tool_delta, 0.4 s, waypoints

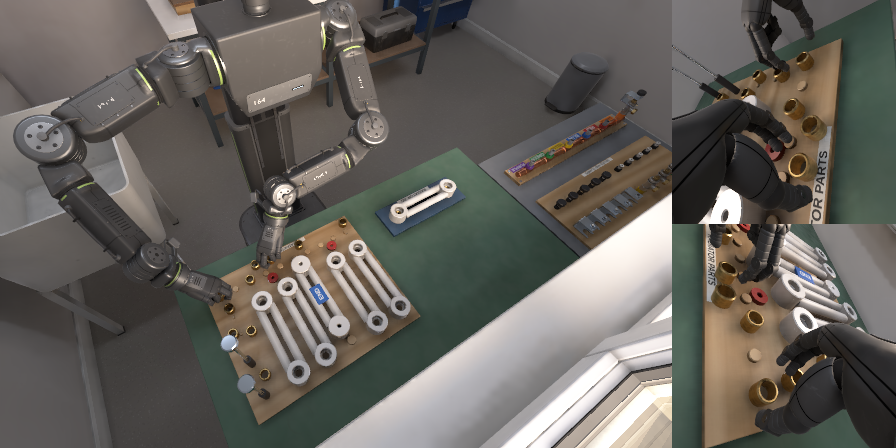R -296 815 306, 0 100 0, 99 0 -14, 47, tips 13 10 105, 20 70 106, 5 68 105, -8 34 56, -18 33 50. L -169 817 421, 0 100 0, 31 0 95, 46, tips 13 -10 105, 20 -68 106, 5 -68 105, -8 -34 55, -18 -32 50. Base. Camera 1642, 2 84 54, 100 -2 0

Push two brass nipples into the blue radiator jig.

R500500522500500500487t500506500i500492500m500492500r500500500l501500501 L499500521500500499486t500494500i500509500m500508500r500500501l500500500 B500500500
